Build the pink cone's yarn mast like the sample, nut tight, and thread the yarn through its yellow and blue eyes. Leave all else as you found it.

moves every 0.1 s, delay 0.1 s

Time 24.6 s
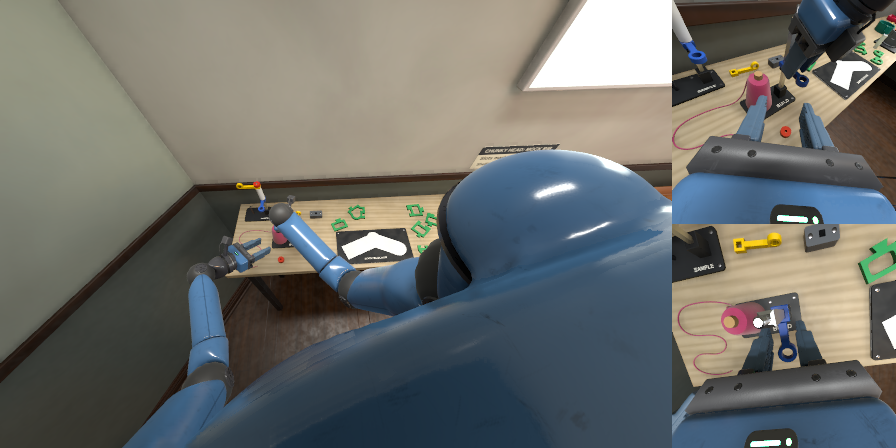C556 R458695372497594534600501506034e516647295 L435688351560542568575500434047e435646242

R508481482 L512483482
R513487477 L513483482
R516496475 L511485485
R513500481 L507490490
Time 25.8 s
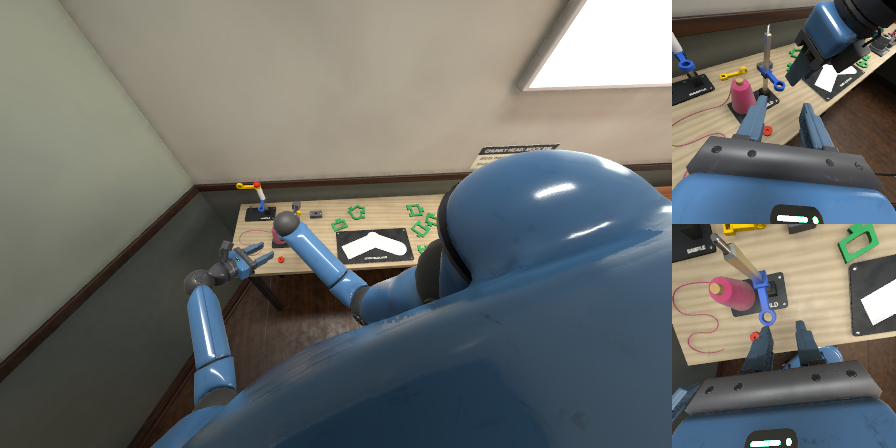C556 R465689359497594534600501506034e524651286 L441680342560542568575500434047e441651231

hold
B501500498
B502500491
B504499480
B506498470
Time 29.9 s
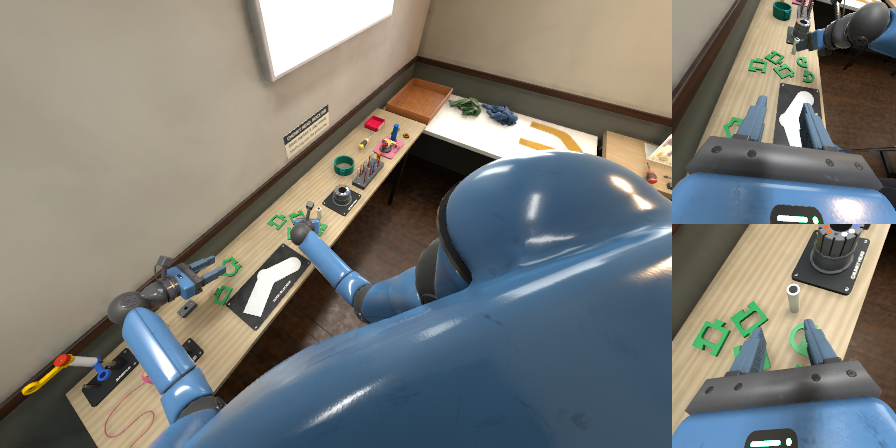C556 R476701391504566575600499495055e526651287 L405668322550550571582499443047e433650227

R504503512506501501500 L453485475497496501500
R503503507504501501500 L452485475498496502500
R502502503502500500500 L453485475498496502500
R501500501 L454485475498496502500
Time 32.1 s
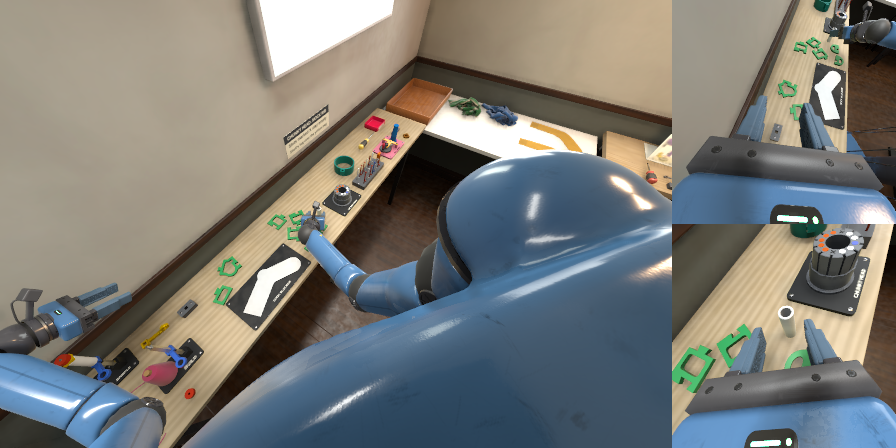C556 R481708404506557582600500493055e522648295 L356653296536557574590500456047e407641227

R504512515
R502509512
R501506509
R500504505
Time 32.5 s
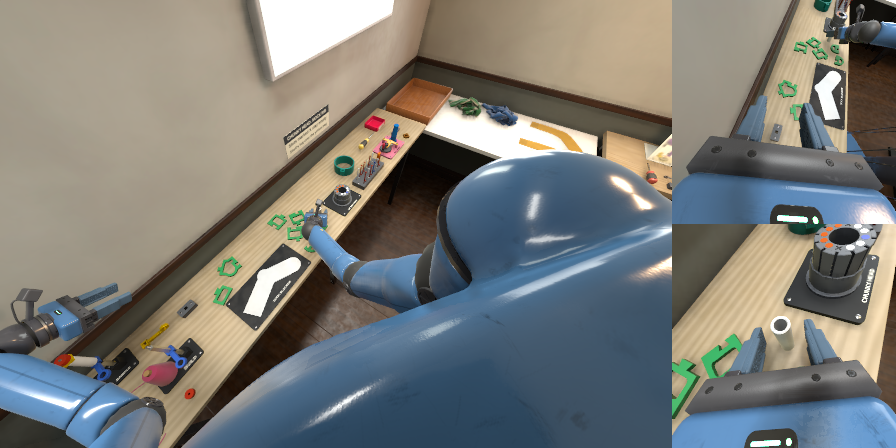C556 R482714411506557582600500492055e519645303 L356653296536557574590500456047e407641227

R500502502
hold
hold
R500500499500500500460
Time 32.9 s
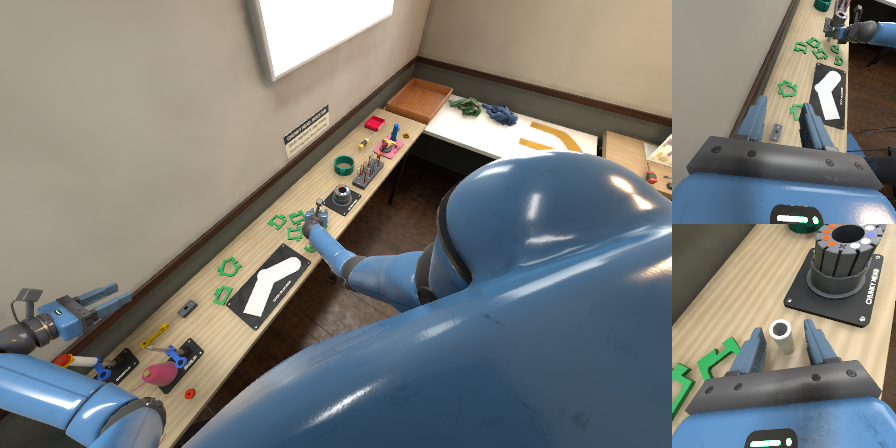C556 R483715412506557582600500492055e518644305 L356653296536557574590500456047e407641227

R500500499500500500460
R500500500500500500460
hold
R500499500500500500460
R500499500500500500465
hold
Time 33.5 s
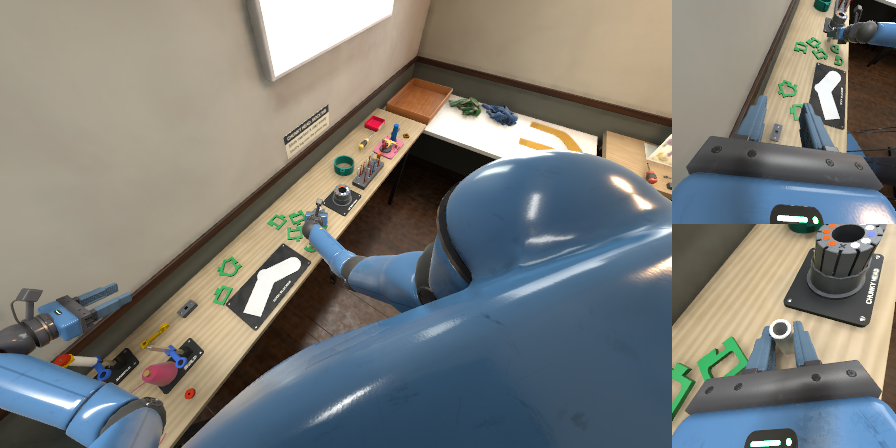C556 R482715412506557582600500492025e518644305 L356653296536557574590500456047e407641227

hold
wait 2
R500492499 L498500496498496501500
R500484499500501501500 L495500491496491501500
R495478494498503505500 L492500485494485501500
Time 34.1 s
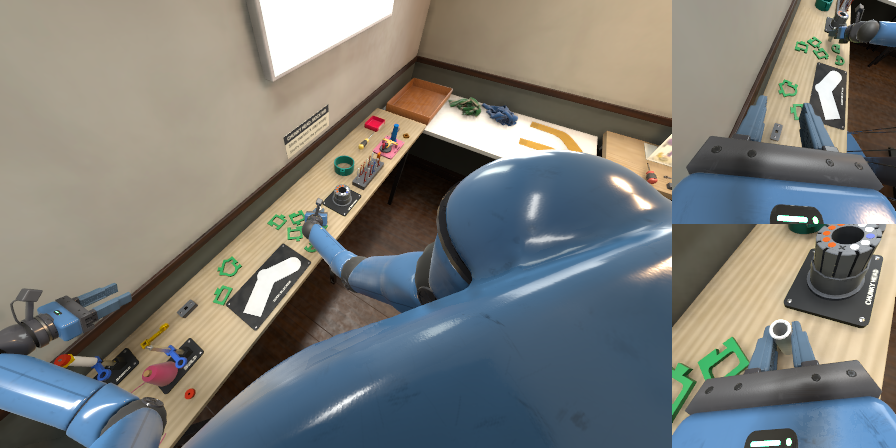C556 R483714412506557582600500492023e518644304 L356653295534558574591500458047e408641226

R489476486496506511500 L489501480493480501500
R480480476493511520500 L487501477494476502500
R473486468490516527500 L486500476495475502500
R469489464487519529500 L486500476498474502500
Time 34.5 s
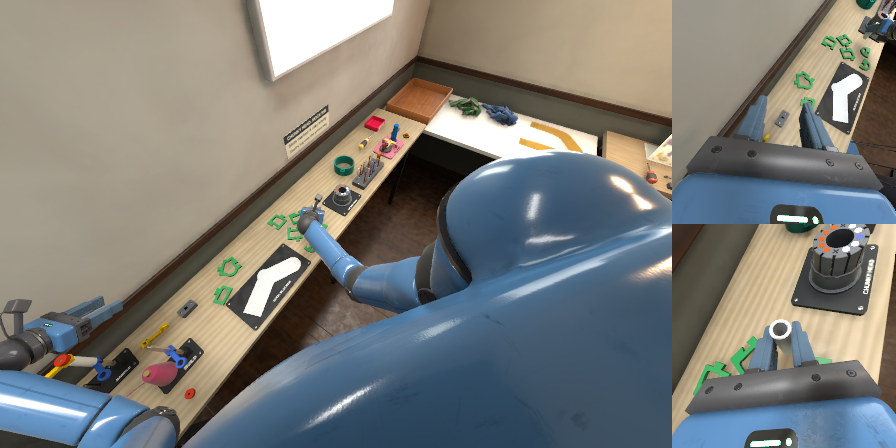C556 R477704406503563577597517482023e521647298 L351654288511566575599499486047e415646222

R468489464486521529500 L485500476500474502500
R467489463485523528500 L485499477502475502500
R467489463484523527500 L486499477504475502500
R468489464484524526500 L489499479505478503500
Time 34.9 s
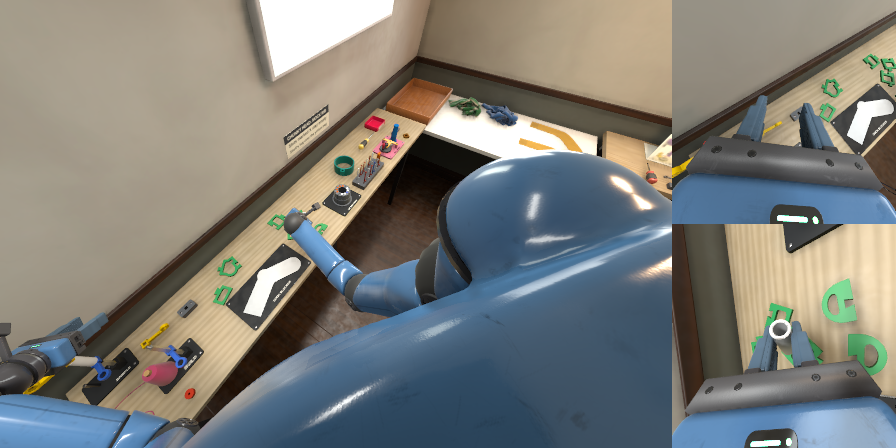C556 R463699390495577563571548448023e520648293 L345654277480566572597501525047e426650217

R468488463483525525500 L491498482505482503500
R468487463482526523500 L493498487505487502500
R468488464481527521500 L495499491504491501500
R467488464480527520500 L496500495502495501500
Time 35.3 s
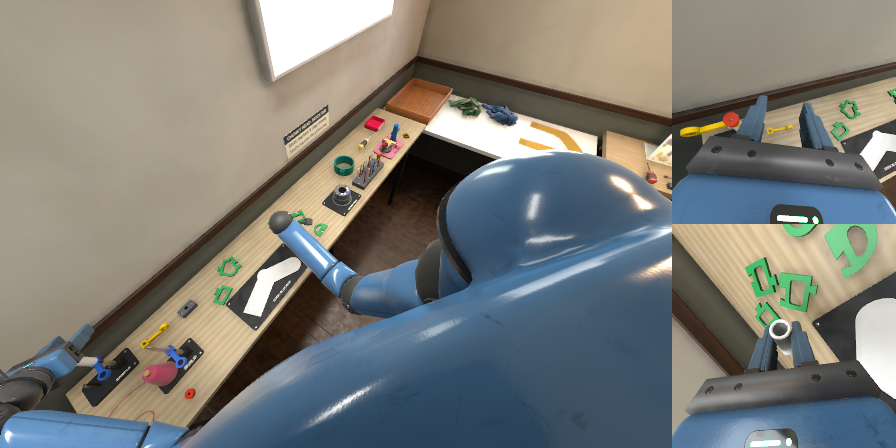C556 R449694373484587546526549417023e517648292 L340653269458560569586502551047e435652214

R467488463480527518500 L498500498501498501500
R467487463479528517500 L499500499501499500500
R468486463478529515500
R468486463477529514500
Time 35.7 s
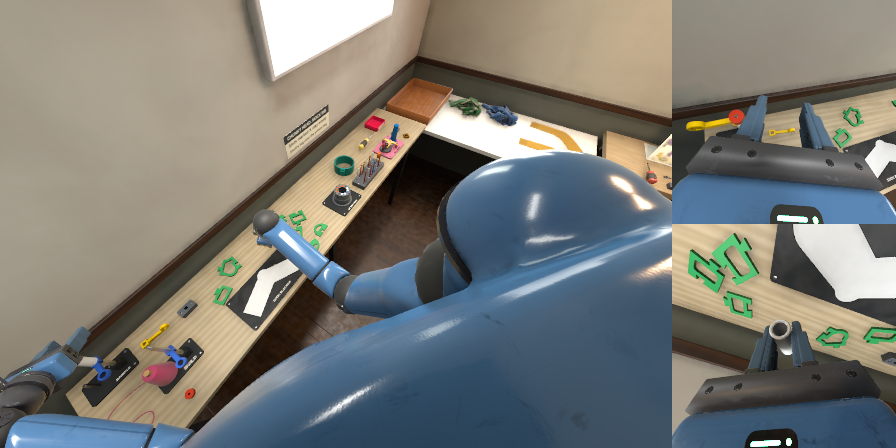C556 R435688357474592528477522405023e513647292 L339653267454557568583501556047e438652214

R468486463476528513500
R468487463475528511500
R468487463474528509500
R468486463474528507500
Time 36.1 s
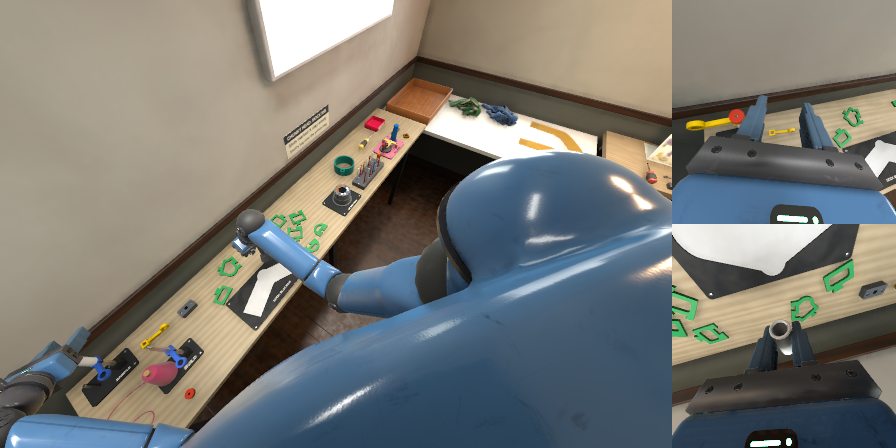C556 R420682340463593507438482423023e507644293 L339653267454557568583501556047e437652214

R468485463474527505500
R468485463473526504500
R468485463472526503500
R468485462471526501500
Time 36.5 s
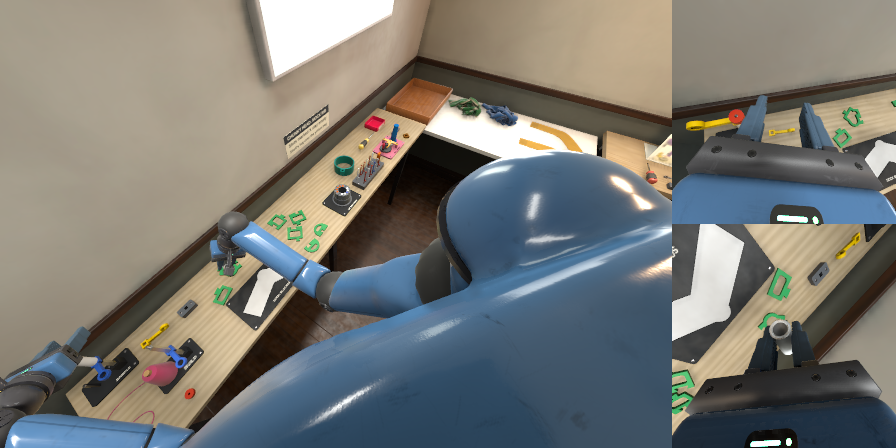C556 R406676324455588488418453468023e501642293 L339653267454558568583501556047e438652214

R469484463470525500500
R469484463470524499500
R469483463470524497500
R469484464469522495500
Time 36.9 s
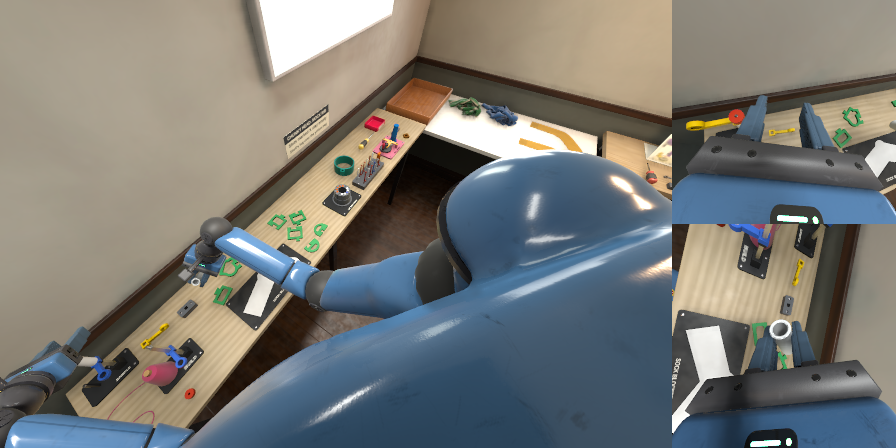C556 R392669307446578469416452523023e495638292 L339653267454558568583501556047e438652214

R469484464469521495500
R473486468472518494500
R477488473476514494500
R483490481482510496500
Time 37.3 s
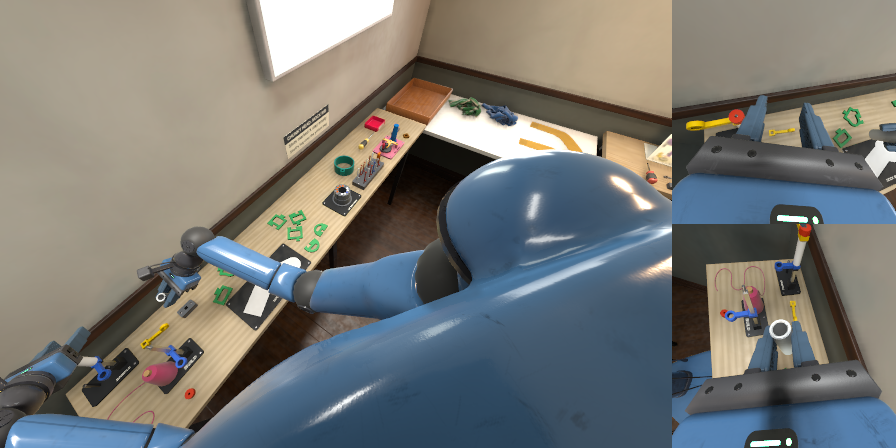C556 R379663291441566453427479565023e488634291 L339653267454558568583501556047e438652214

R489493487487507497500
R494496492492505498500
R497497495496503499500
R499499498
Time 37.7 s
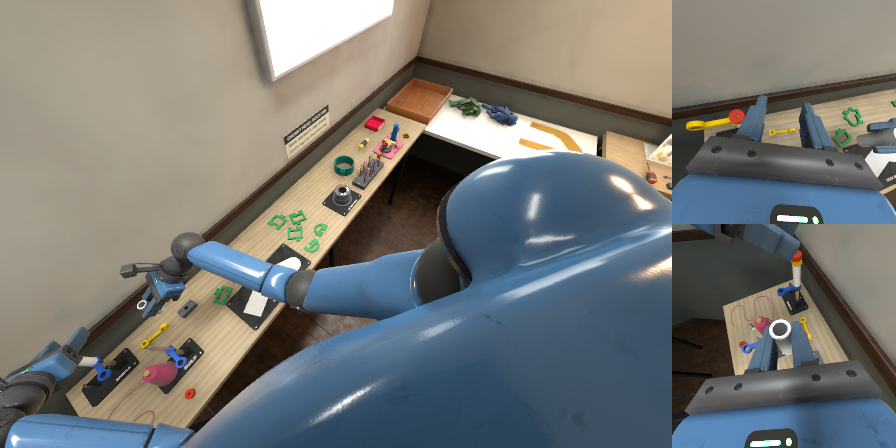C556 R373659285438558448435498576023e485632290 L339653267454558568583501556047e438652214

hold
R500500500
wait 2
R500500493
R500500484
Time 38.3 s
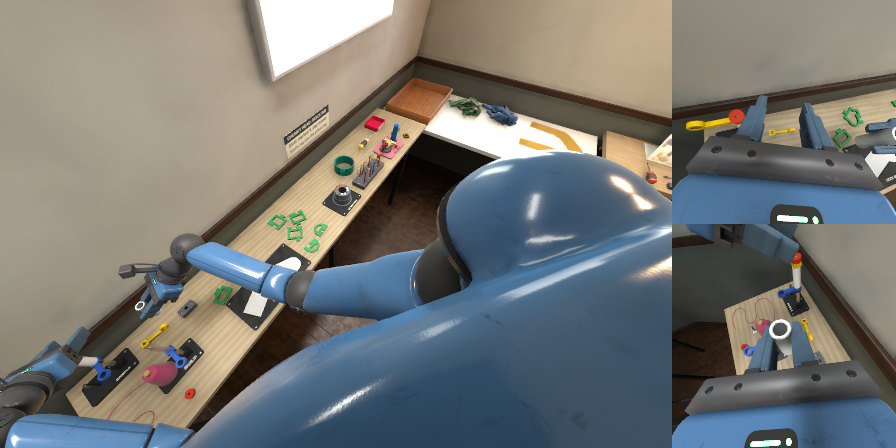C556 R372659284438558447435500576023e485632290 L339653267454558568583501556047e438652214

R501500477
R501500473499500500500
R500501471
R500501471
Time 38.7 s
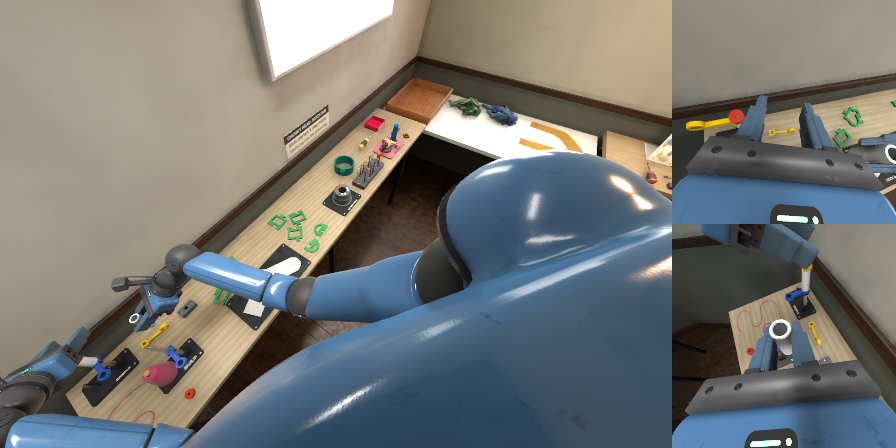C556 R373659275438557447435500576023e486634285 L339653267454558568583501556047e438652214

R500501473
R500502475500499500500
R500507484
R501512494
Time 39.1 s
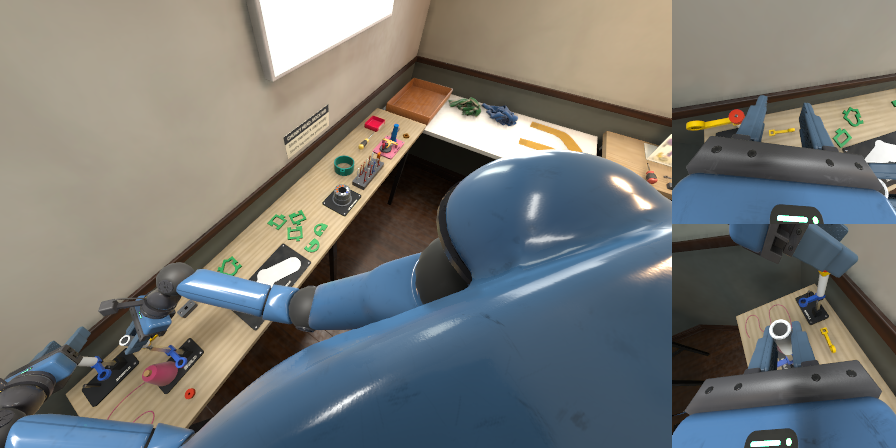C556 R372660263438557447435500576023e487636280 L339653267454558568583501556047e438652214

R501513499
R500513500
R500513500
R500514500
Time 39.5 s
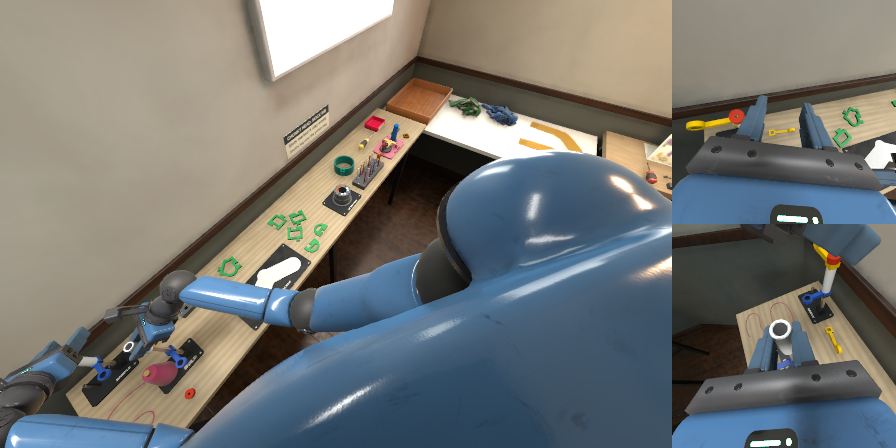C556 R372666261438557446435500576023e488636280 L339653267454558568583501556047e438652214

R500517500
R499522500
R499526500
R500528500
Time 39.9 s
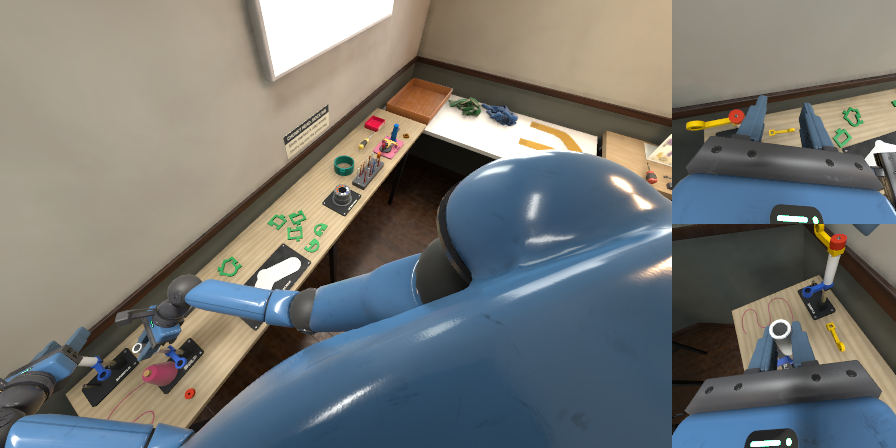C556 R372674261438557446435500576023e487636280 L339653267454557568583501556047e437652214

R500525500
R500520499
R500513499
R500508499
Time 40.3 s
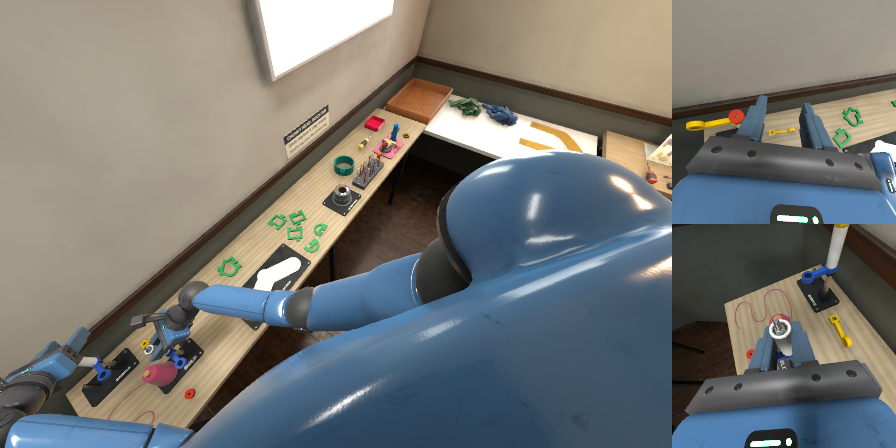C556 R372685261438557446435500576023e486635280 L339653267454558568583501556047e438652214

hold
hold
hold
R500502499500500500531
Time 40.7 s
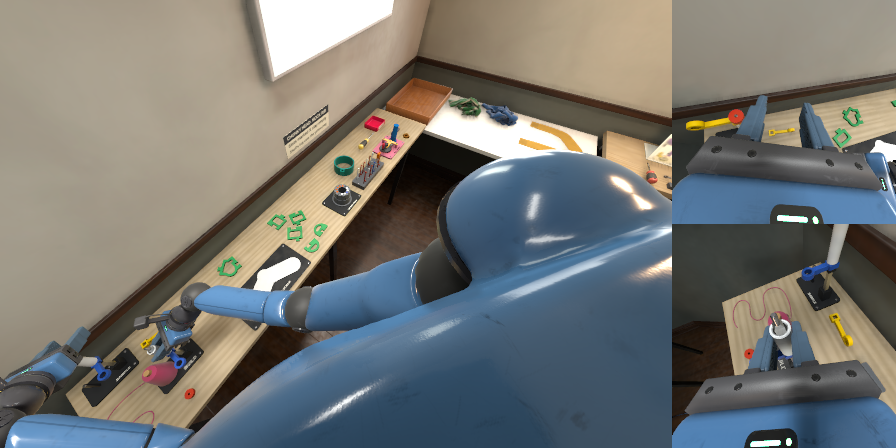C556 R372686261438557446435500576023e485634280 L339653267454557568583501556047e437652214

hold
R501502499500500499500
hold
hold
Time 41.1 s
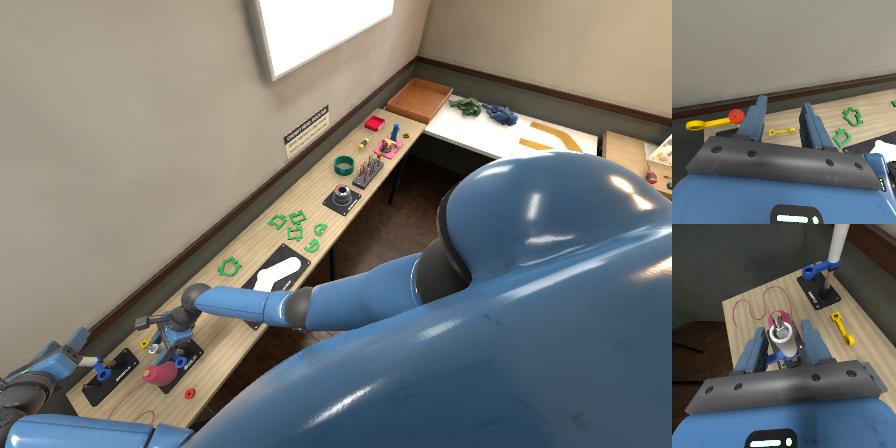C556 R372687261438557446435500576054e485635280 L339653267454558568583501556047e438652214

hold
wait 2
R504496504 L500501500495503504496
R509491508 L500503500489508509500
R514486513 L500505499483513515500
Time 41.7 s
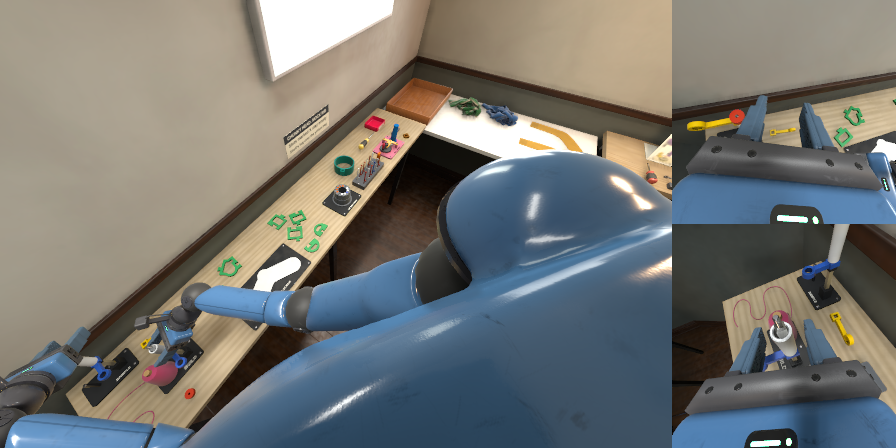C556 R373686262438557446435500576054e486635280 L339653267454558567584504554047e437652214

R519484516 L500507499477518519500
R522484521500502499500 L500509500474521520500
R524487525501504498493 L500511500473522520500
R526494533502509496500 L500513501473524519500
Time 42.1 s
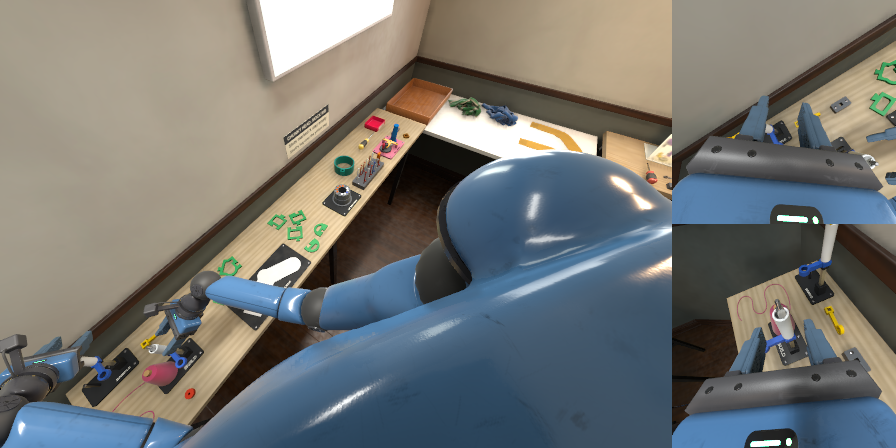C556 R380680269438558447436501577054e495641282 L339656267454567558588540524043e436652215

R528501541502515494500 L500514501473525518500
R529505544502517494500 L499515501473525517500
R529506545503518494500 L499516501472526516500
R529506546503519495500 L500517502472527514500
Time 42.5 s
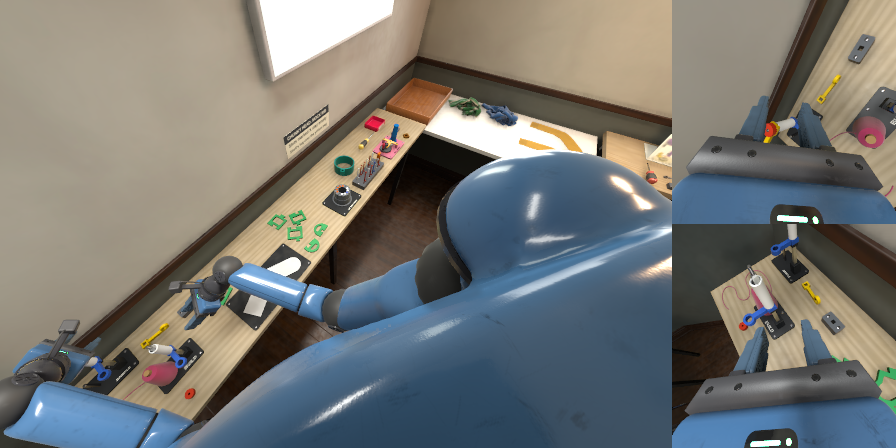C556 R393679286433564462452502588047e507647282 L339663268453575546572563471043e435652217

R529506546502520497500 L500517502473528513500
R529506546502520498500 L499516502473528512500
R529506546502520499500 L499516501473528511500
R529505546502520500500 L500516501473529509500
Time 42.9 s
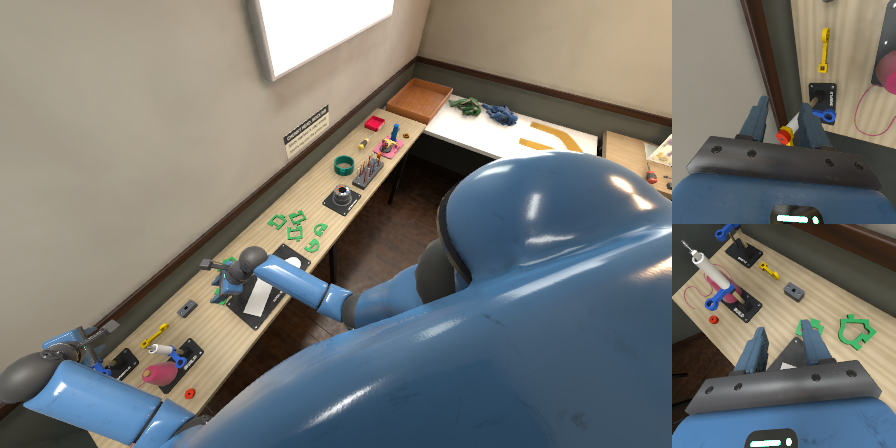C556 R406682306429569485480501598047e519650281 L338670268454583532536551422043e433651219

R529505546502519501500 L500516502473530508500
R529505547502519503500 L499516502473531507500
R529504546502520504500 L500516501473530505500
R528504544502519505500 L500516502473530504500
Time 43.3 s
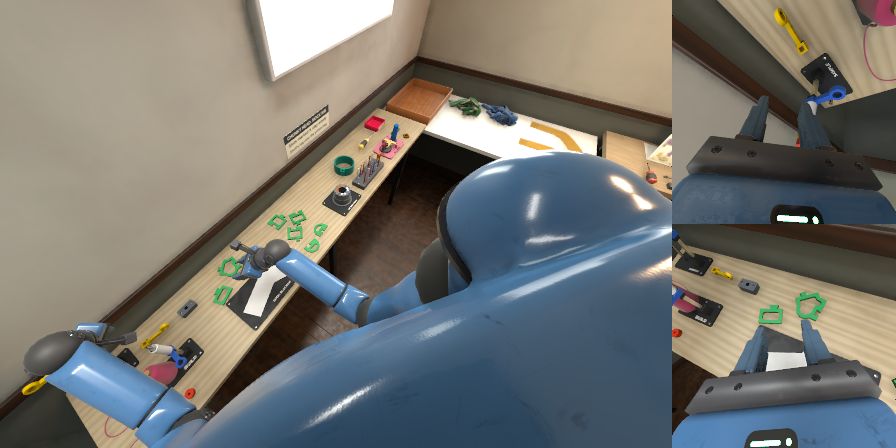C556 R419684327427567508510499600047e529652279 L338678269454587518490515402043e431651222

R527504542502517506500 L499516502473531503500
R523503536501514506500 L499516501473531501500
R518502528501511505500 L500515501473531499500
R513501520501508503500 L500515501474531498500
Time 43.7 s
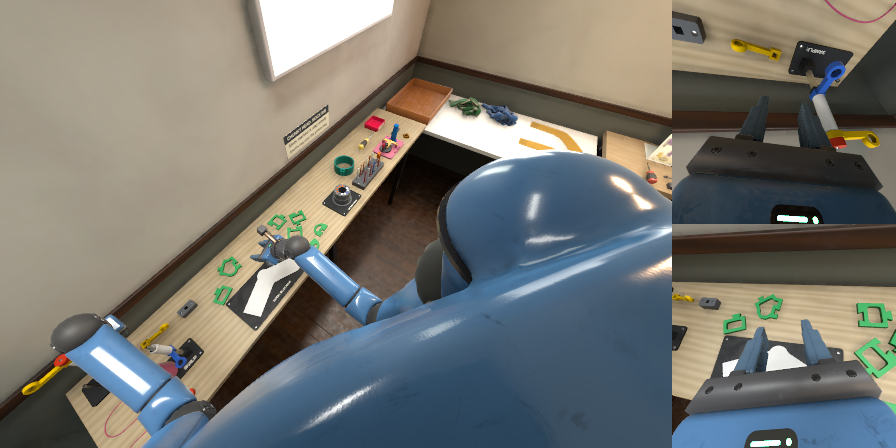C556 R431685345426561528535499594047e534653276 L338685270455589502446475420043e429650225

R509501513501506502500 L500516502474532497500
R505501508500504502500 L499515502474532495500
R503500504500502501500 L499515502474531494500
R501500502 L500516502474531493500
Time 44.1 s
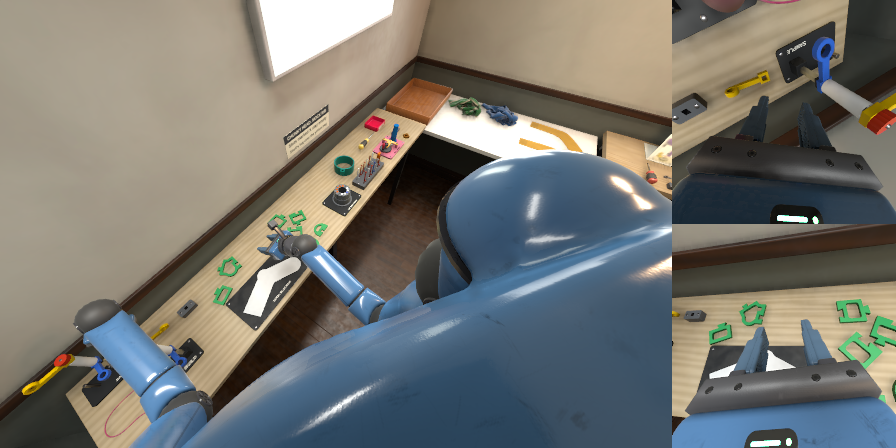C556 R435686352426557535544500590047e536653275 L338692271457589487416455469043e426648230

L500517502475530491500
L499518503475530490500
L499520504475530489500
L500520504478527489500
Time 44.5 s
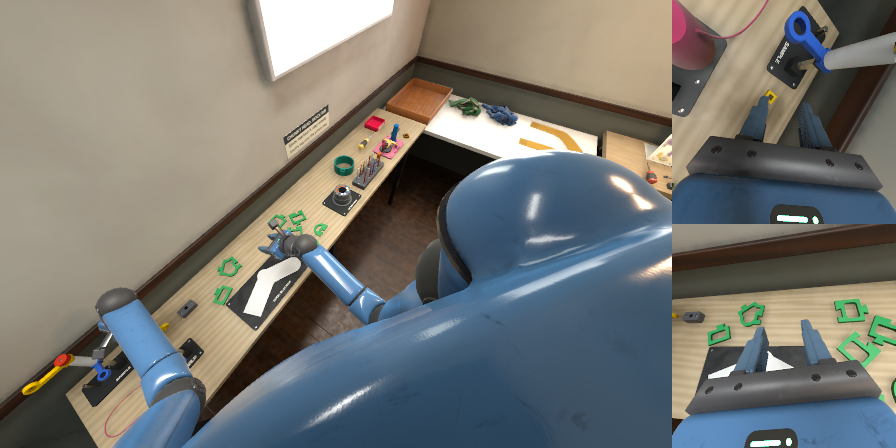C556 R435686352426557536544500590047e536653275 L337700272459587471410466527043e422645236

L500518504481523489500
L500514503486517492500
L500509502490511494500
L500506501494506496500
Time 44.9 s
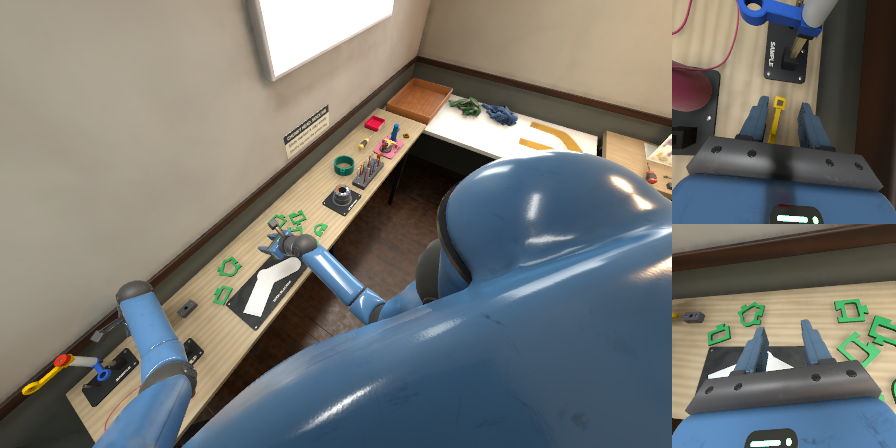C556 R435686352426557536544500590047e536653275 L337708273460583461423493564043e417641243

L500503501498503498500
hold
L500500500500501500500
hold
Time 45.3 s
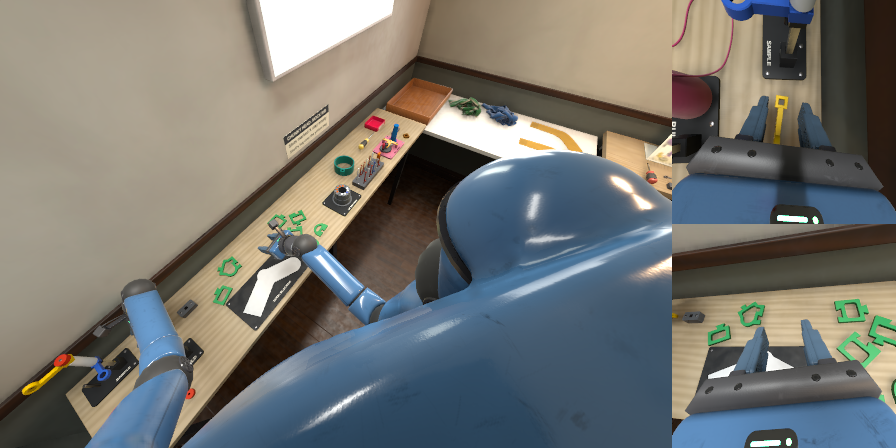C556 R435686352426557536544500590047e536653275 L337710274461582458427500568043e415639245

hold
hold
L500505498500499500500
L499511496500498500500
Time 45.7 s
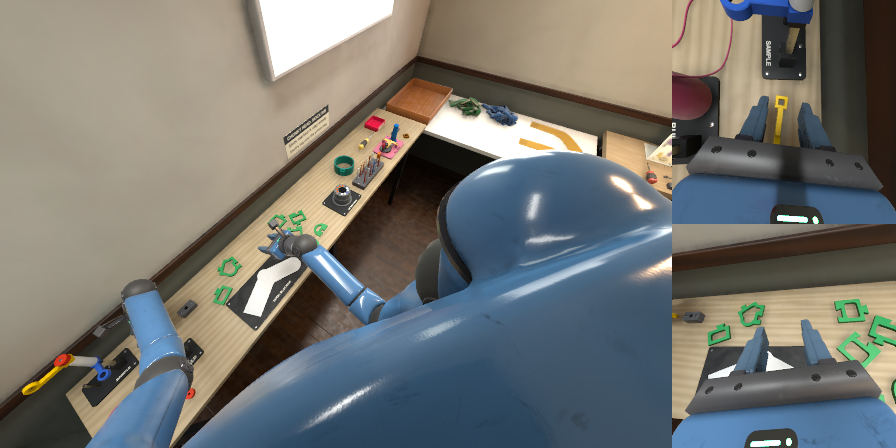C556 R435686352426557536544500590047e536653275 L337710274460582458428500569043e415639245

L496516494500498500500
L495519493
L495517493500499500500
L495514494
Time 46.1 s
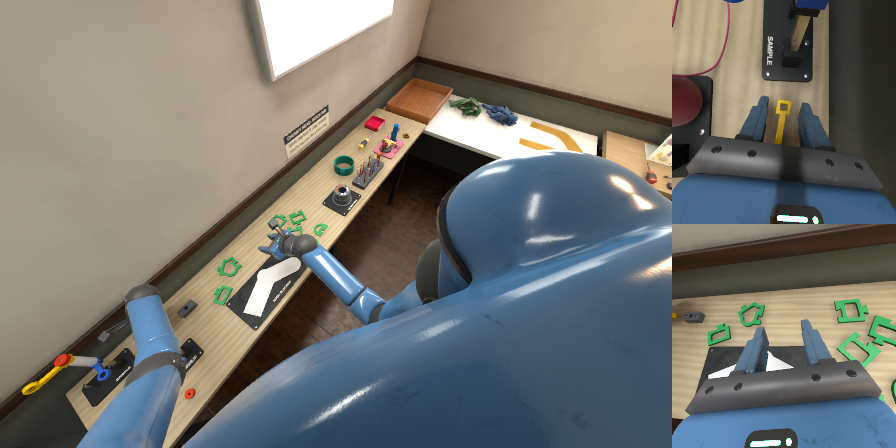C556 R435686352426557536544500590047e536653275 L335718271462582457426500567043e412637247

L496509496
L498506497
hold
hold
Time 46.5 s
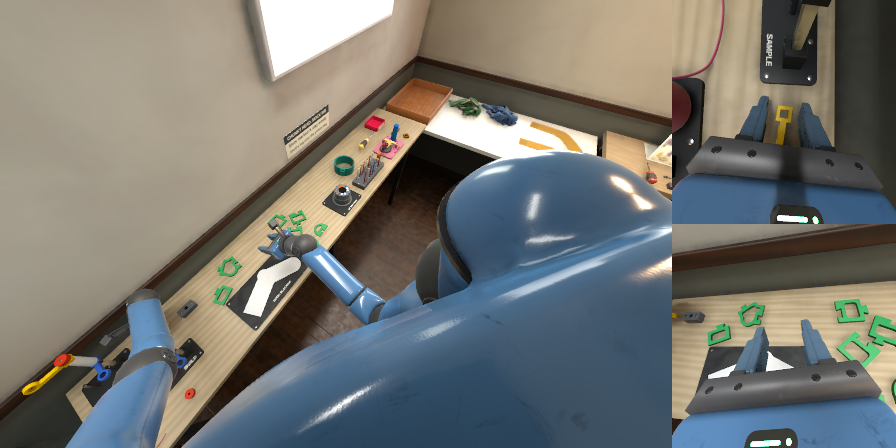C556 R435686352426557536544500590047e536653275 L334722269462582457426500567043e408634248

L500500500500500500460
L500500500500500500460
L500500500500500500460
hold
L501500500500500500473
